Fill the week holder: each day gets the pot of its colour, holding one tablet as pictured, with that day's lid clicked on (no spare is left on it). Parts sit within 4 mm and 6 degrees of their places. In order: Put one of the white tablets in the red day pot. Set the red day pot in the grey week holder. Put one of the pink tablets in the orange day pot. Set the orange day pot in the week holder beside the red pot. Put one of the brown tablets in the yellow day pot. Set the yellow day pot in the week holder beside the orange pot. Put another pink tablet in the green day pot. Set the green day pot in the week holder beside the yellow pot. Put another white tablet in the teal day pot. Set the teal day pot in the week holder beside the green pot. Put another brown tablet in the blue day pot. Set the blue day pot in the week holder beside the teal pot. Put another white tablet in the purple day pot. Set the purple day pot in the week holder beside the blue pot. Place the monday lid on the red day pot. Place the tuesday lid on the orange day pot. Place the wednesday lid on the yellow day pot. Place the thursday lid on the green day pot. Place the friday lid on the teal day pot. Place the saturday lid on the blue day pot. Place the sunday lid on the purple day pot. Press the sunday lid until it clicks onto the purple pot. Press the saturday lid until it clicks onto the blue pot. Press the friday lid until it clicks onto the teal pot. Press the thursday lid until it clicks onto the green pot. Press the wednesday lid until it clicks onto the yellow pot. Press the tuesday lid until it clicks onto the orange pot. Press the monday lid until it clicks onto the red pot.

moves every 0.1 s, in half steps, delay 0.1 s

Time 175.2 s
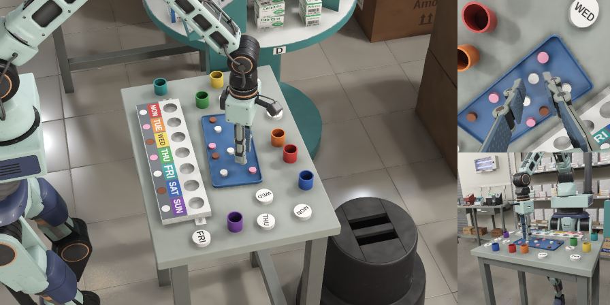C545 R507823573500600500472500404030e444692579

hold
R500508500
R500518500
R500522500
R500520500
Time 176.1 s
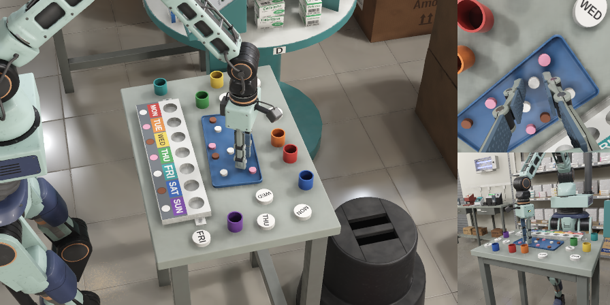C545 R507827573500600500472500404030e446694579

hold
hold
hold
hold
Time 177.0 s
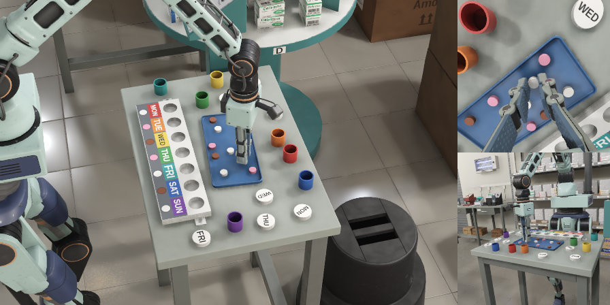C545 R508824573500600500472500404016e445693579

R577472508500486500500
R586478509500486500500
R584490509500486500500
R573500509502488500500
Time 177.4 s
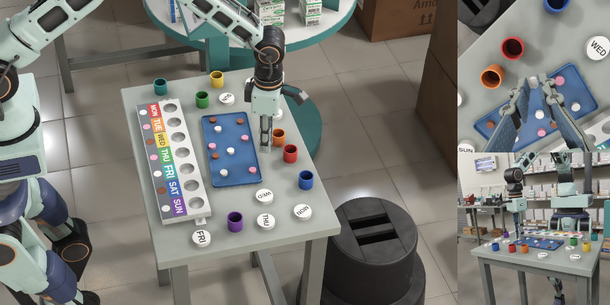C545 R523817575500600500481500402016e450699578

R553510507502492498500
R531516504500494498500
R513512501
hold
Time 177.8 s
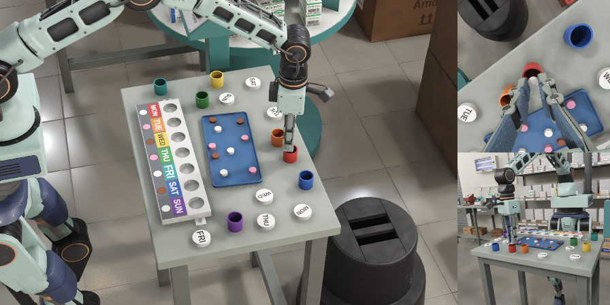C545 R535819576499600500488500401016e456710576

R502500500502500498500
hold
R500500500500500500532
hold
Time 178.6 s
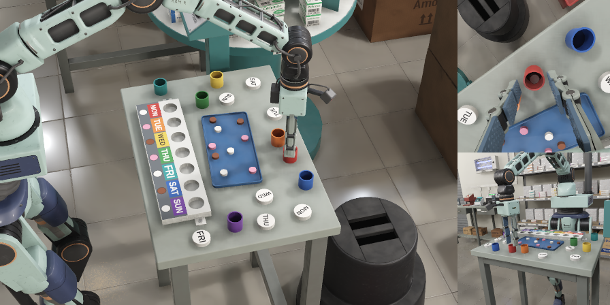C545 R535820576500600500489500401049e456711576

hold
hold
R502508500
R502516500
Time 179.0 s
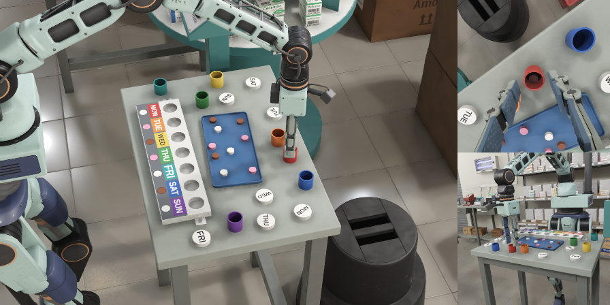C545 R535820576500600500488500401048e456711576

R502522500
R502518500
R500512500
hold
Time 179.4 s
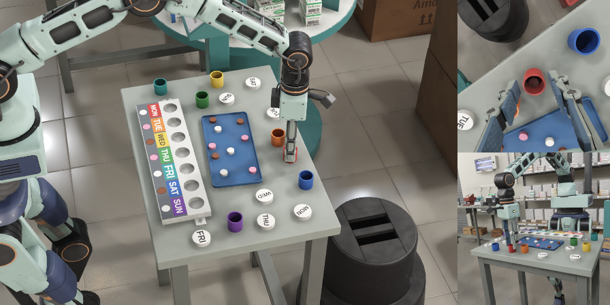C545 R536823576500600500488500401048e457713576

hold
R500500500500500500480
hold
hold
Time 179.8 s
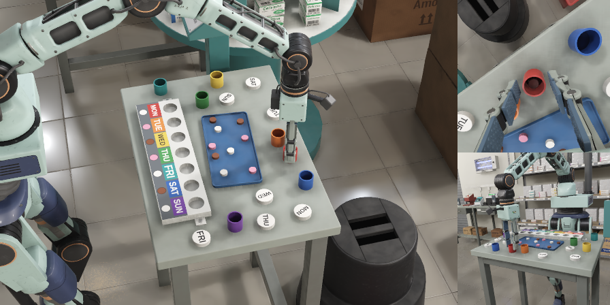C545 R536824576500600500488500401045e457713576

hold
hold
hold
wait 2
R498480500
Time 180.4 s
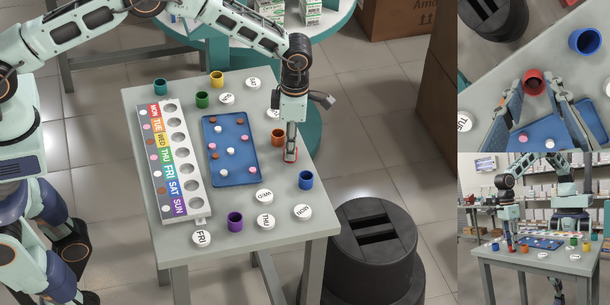C545 R536824576500600500488500401034e458713576

R495460503
R478444513e473454516
R458446523500500502500
R440456535504500509500
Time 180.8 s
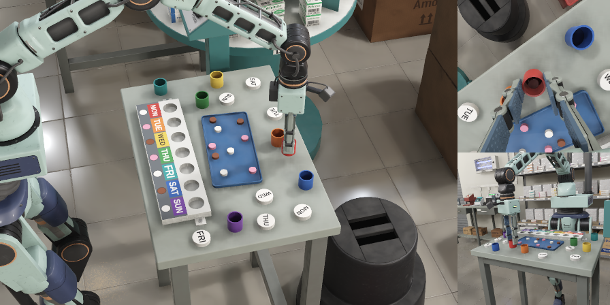C545 R533817577500600501489501401034e454707577

R427472540510500520500
R423488543514500526500
R420498546514500526500
R420502548514502526500
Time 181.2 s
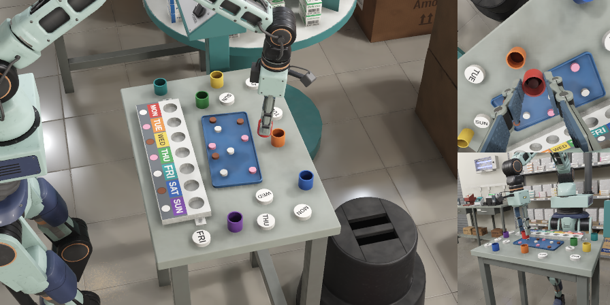C545 R519810586489599507488505401034e449699579

R420502546516502525500
R424504545518500529500
R422504545516500529500
R418502548504500507500
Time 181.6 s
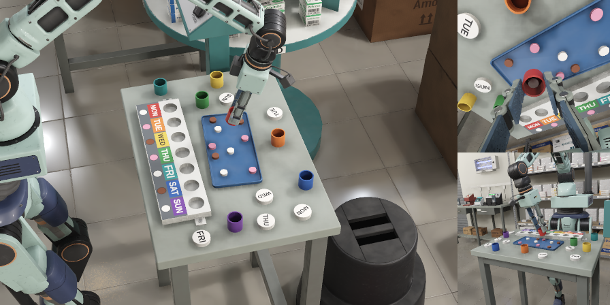C545 R501810596471594517486514402034e448697578

R409498554490500482500
R403492555483500469500
R403496555481500469500
R410502550482500473500
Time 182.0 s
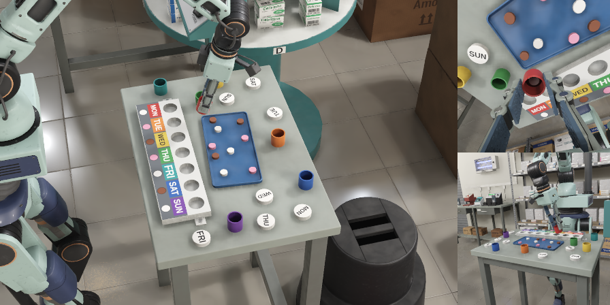C545 R482810607478596514487511402034e434684583

R416508548483500477500
R429520542487498484500
R449532531491498496500
R477534515499500513500
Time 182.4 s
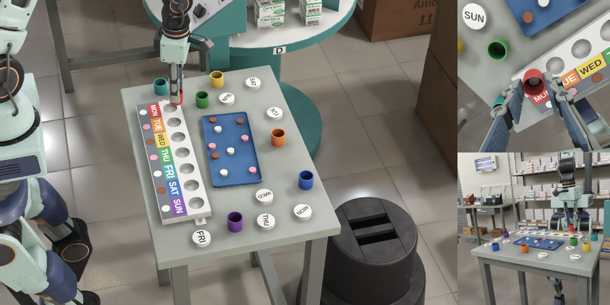C545 R464812617495600502488502401034e416675593

R495526505503500522500
R502514502504500518500
hold
R500500500
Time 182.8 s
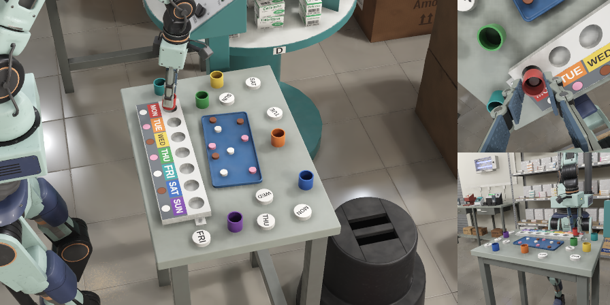C545 R461818619485599502489500401034e421680595

hold
hold
hold
R500506500
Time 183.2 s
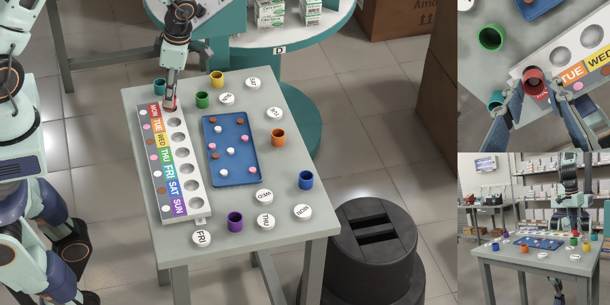C545 R461818619485599502489500401034e422680595

R502512502
R502510502
R504506499
hold
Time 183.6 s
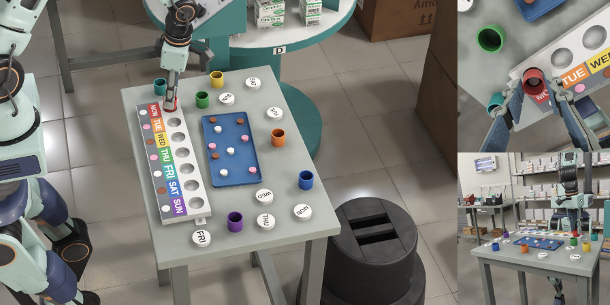C545 R461820619484599502489500401034e423681596

R504504499
R500506500498500492500
R496508501497500484500
R492508502497500478500
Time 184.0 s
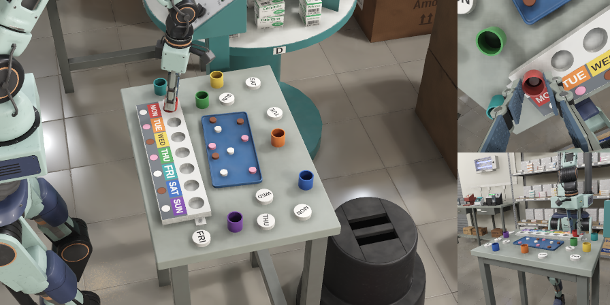C545 R462821619486599502489500401034e423681596

R492510502498500480500
R496508501498500488500
R498502500499500496500
hold
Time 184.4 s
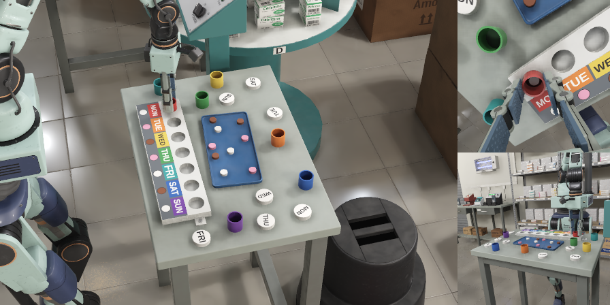C545 R460822619500600500489500401034e417679599

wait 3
R500502500
hold
hold
R498504500500500500510
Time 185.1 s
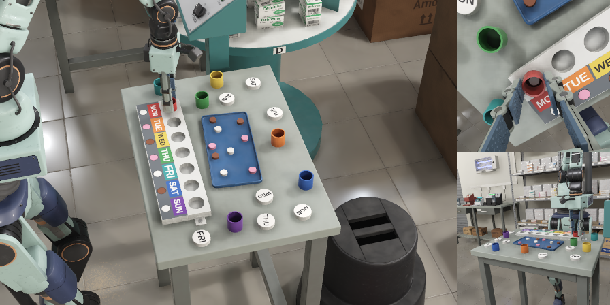C545 R460822619500600500488500401034e416679599

R498504500500500500508
R500502500
hold
hold
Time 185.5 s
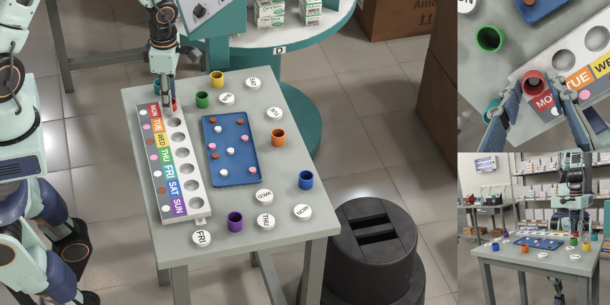C545 R460823619500600500488500401042e416679599

R500500500
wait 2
R500482500
R503462495
R520454477500496500500
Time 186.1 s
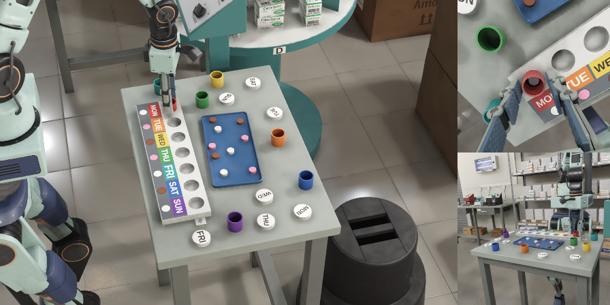C545 R460822619500600500488500401042e416678599

R540462457500492500484
R557474439500492502500
R565486431498492502500
R571496428498490500500
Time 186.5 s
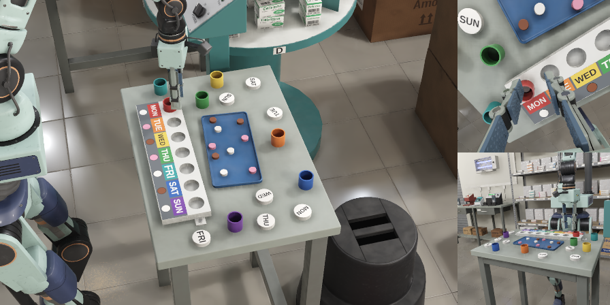C545 R468813611500600500493500400032e416675592

R570502426500490500500e542514475
R568506424500490500500
R568508426500490500500
R568512426500490498500
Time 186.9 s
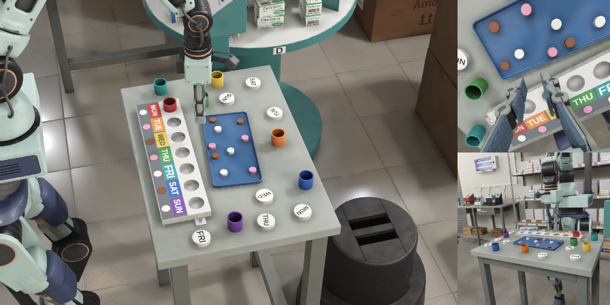C545 R483813595499600500500500400026e426678586

R568514426500490498500
R568516426500490498500
R568518426500490500500
R563522431500490500500
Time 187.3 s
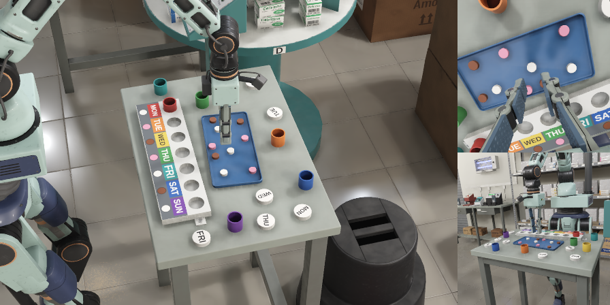C545 R498816579500600500508500400026e436684578

R558526437500492498500
R543526454498494498500
R527520472498496498500
R510512490500498498500
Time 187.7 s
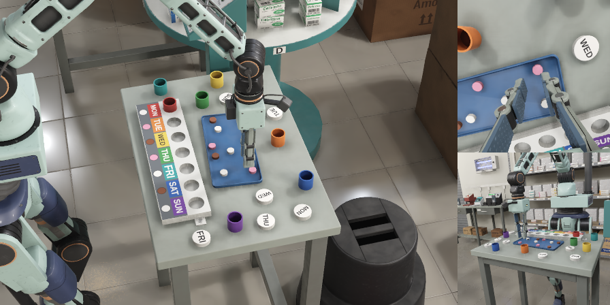C545 R510821566499600500514500401026e446692571

hold
R500500500
hold
hold
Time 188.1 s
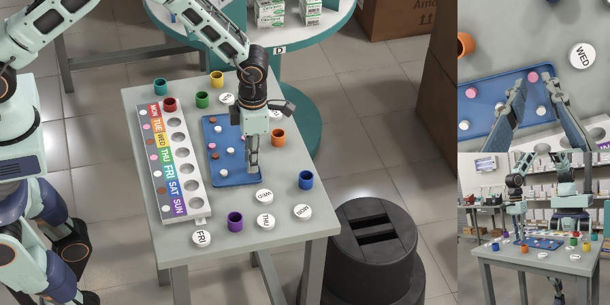C545 R512823565500600500515500401026e447693570

hold
hold
R500498500
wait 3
R502510502
R504518501
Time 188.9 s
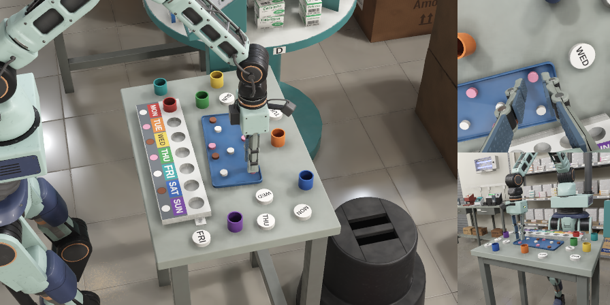C545 R512823565500600500515500401026e447693570

R504522501
R504520501
hold
R500504500
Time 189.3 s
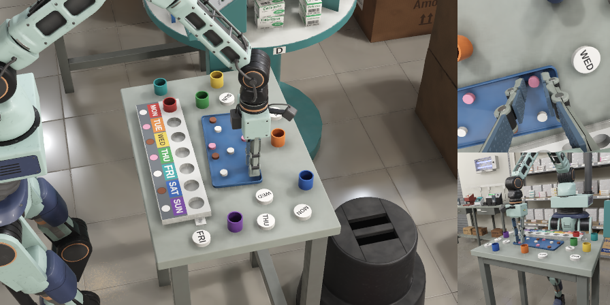C545 R513827565500600500515500401026e449696570

hold
R498500500500500500489
hold
hold
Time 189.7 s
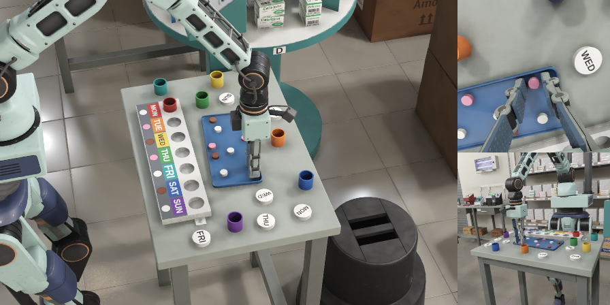C545 R513827565500600500515500401026e449696570

hold
hold
hold
R502486502
R506470509
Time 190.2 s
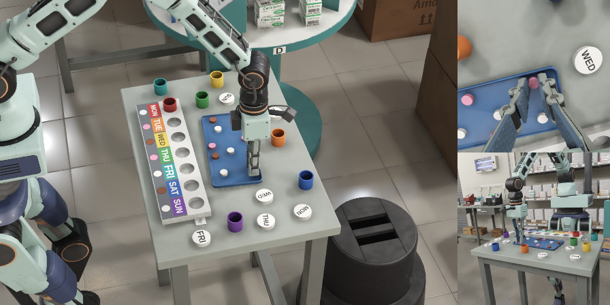C545 R513827565500600500515500401016e449696570

R521462530
R535464552
R545470568
R548478574
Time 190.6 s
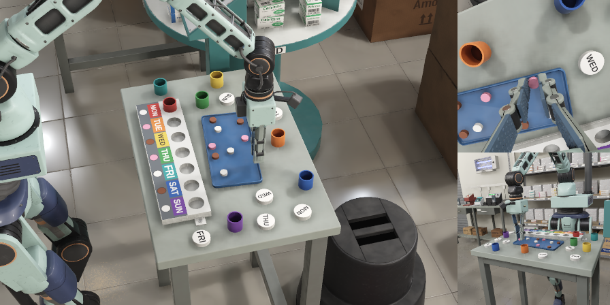C545 R517820571500600500515500401016e448695573

R546490574
R542502565
R530510545
R518516527
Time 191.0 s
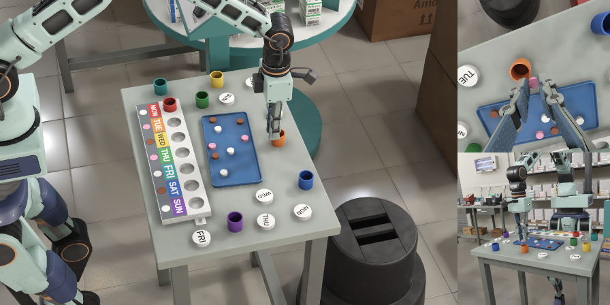C545 R526817587499600500515500401016e451703580

R508512511
hold
hold
hold
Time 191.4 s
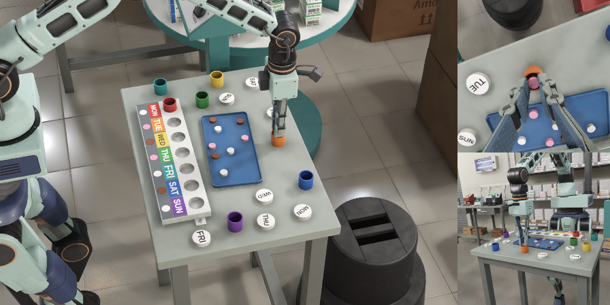C545 R529820590499600500515500401016e453707582

R500500500500498500532
hold
R500500500500500500500
hold
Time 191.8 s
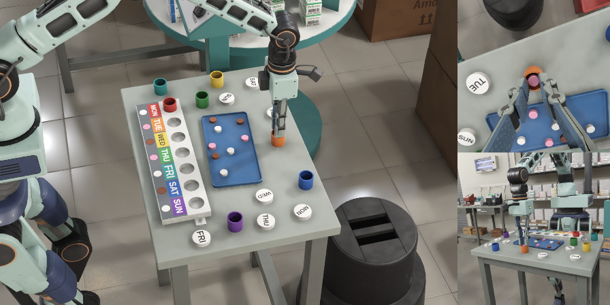C545 R529820590500600500515500401024e453707582

hold
hold
hold
hold
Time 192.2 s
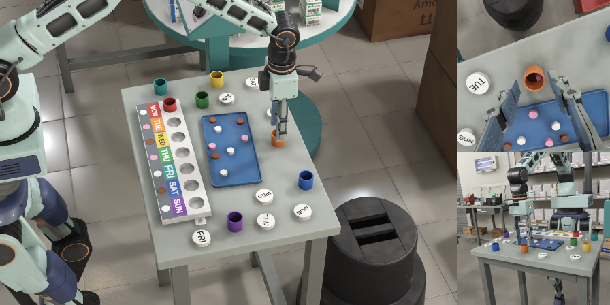C545 R529820590500600500515500401048e453706582

R500508498
R500516498
R500522498
R502520500
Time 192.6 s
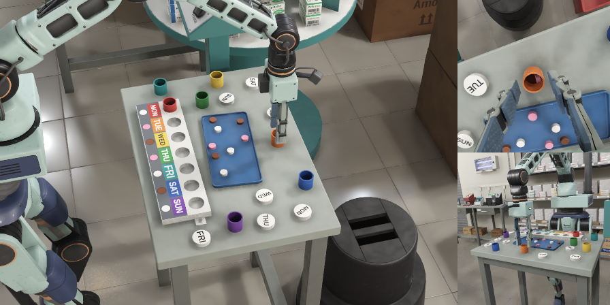C545 R529822590500600500515500401048e453707581

R500512500
hold
hold
hold
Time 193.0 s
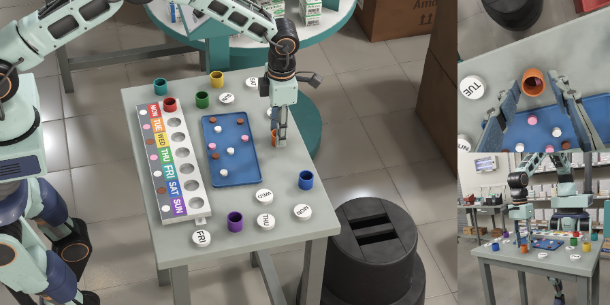C545 R529824590500600500515500401048e454709582

R500500500500500500479
hold
hold
hold
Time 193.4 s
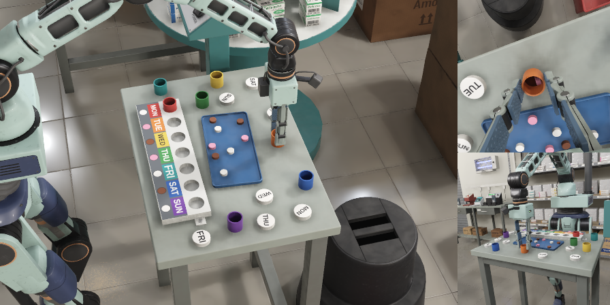C545 R529824590500600500515500401034e454709582

hold
hold
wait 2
R501482504485500499500
R498460509473500498500
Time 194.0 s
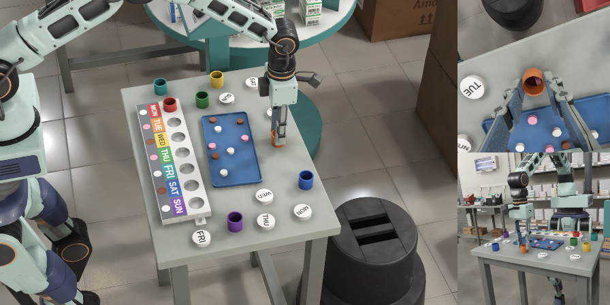C545 R529824590500600499515499401033e454709582

R493444516464500495500
R485444515464500495500
R479458515465500497500
R473474516465500497500
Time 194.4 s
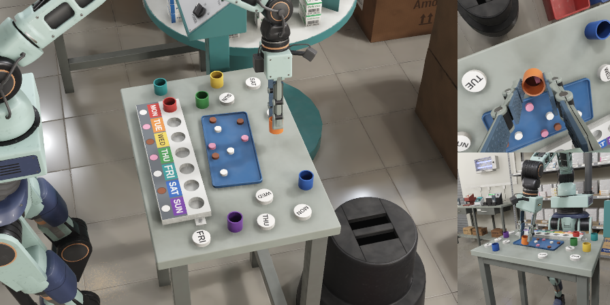C545 R526813593503597475515475404033e448707594

R471490516465500497500
R471498516465500497500
R471502516465500497500
R471504516471500498500
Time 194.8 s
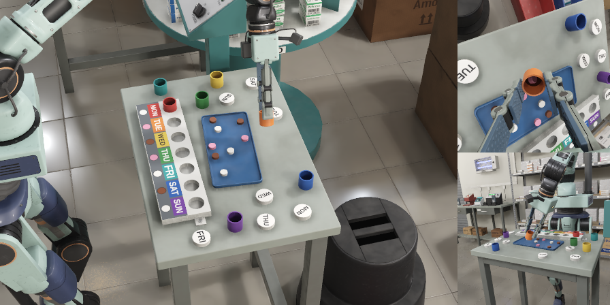C545 R520811596505587451514451414033e441711608

R469502509496500501500
R471496498523500503500
R470494494540502504500e486416454
R471496496544502503500e488418443
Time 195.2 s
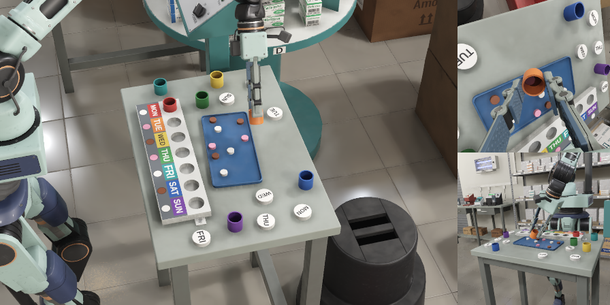C545 R514811597504588453514452413033e436709612

R471498498542500503500
R471498496540500506500
R470500494540500506500
R471500496540500504500
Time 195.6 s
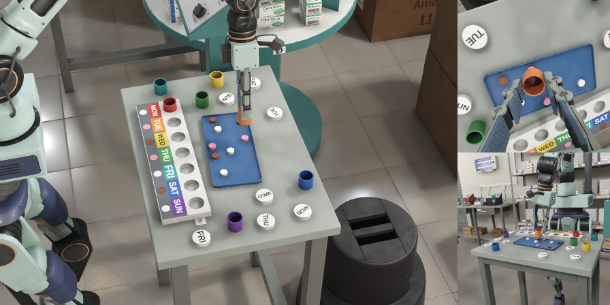C545 R507810597502598482515481403033e435693598

R471500496540500504500
R471502496540500506500
R471504496542500505500
R471504496542500503500
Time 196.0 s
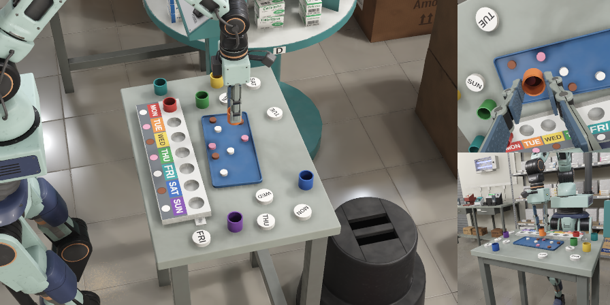C545 R501810596499599511515511402033e435684581

R471502496540500504500
R469502498536500505500
R473500506509500502500
R472498512479500498500
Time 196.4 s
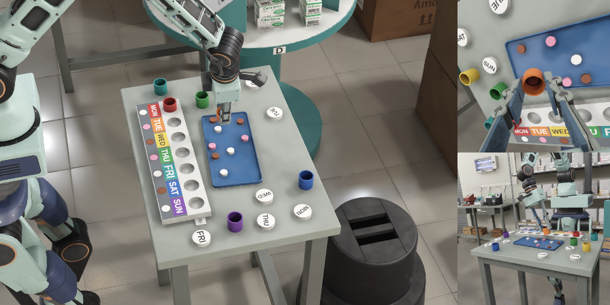C545 R495811595497593536514536408033e437681563

R474498520465500497500
R481498516463500498500
R490498510463500498500
R496496511465500497500
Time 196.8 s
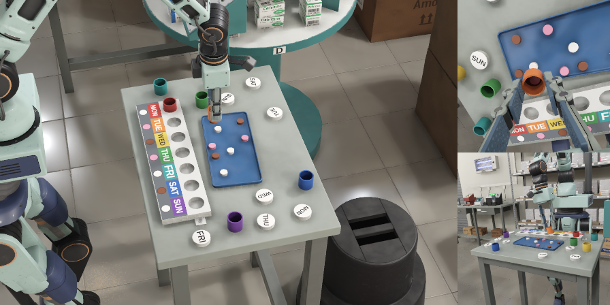C545 R490810598499599513515513402033e431678575

R498498509477500497500
R500500502
hold
hold
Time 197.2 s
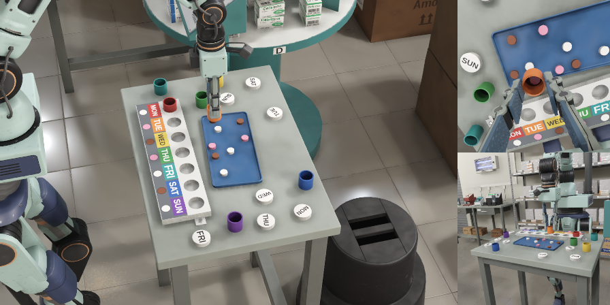C545 R489810599500600500515500401033e427679586

R493500506488500501500
R482500512475500499500
R465498520469500496500
R449498521466500495500
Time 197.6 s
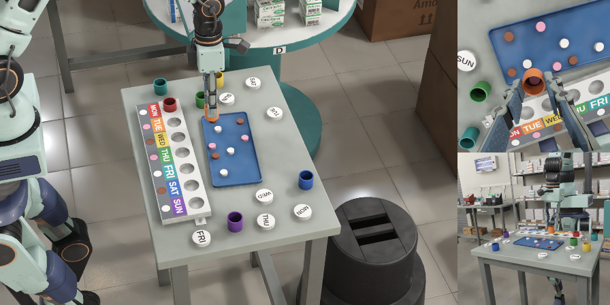C545 R487810601501599489515489402033e425680591

R437500523467500497500
R436502524471500498500
R434506518494500499500
R436510507519500504500
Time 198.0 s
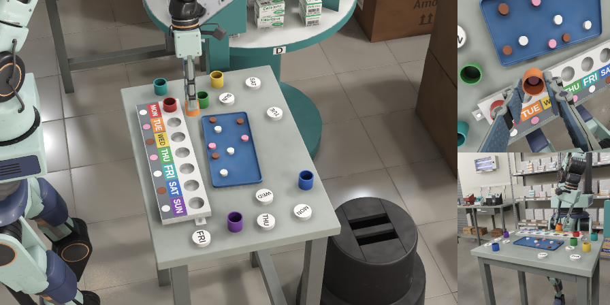C545 R473810606503595468515468407033e414682605

R449520501532502514500
R467532499531502522500
R485534499530502526500
R497526496527502523500
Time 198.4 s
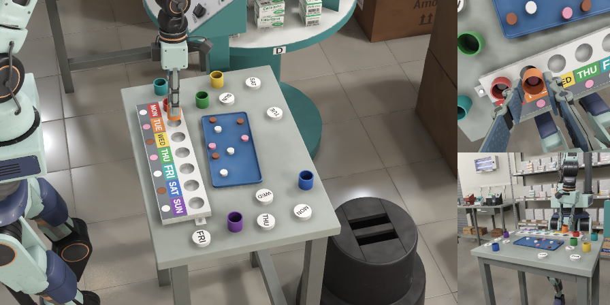C545 R464815606493599487516489402033e416677597

R504512497519502514500
hold
hold
hold
